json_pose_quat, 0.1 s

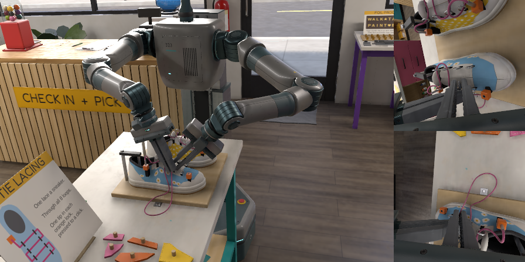R 679 205 934, -3 35 -94, 10 -93 -35, 5. L 651 211 931, 10 -69 -72, -10 71 -70, 12. Base. Camera 1606 740 1574, -82 -38 -43, -40 92 -6
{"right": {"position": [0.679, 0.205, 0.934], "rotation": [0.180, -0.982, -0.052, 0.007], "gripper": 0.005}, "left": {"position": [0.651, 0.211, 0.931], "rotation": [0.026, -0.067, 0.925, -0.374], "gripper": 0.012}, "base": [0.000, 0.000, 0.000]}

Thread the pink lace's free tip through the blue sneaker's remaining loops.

{"right": {"position": [0.678, 0.205, 0.934], "rotation": [0.180, -0.982, -0.052, 0.008], "gripper": 0.000}, "left": {"position": [0.651, 0.211, 0.932], "rotation": [0.030, -0.066, 0.924, -0.375], "gripper": 0.000}}
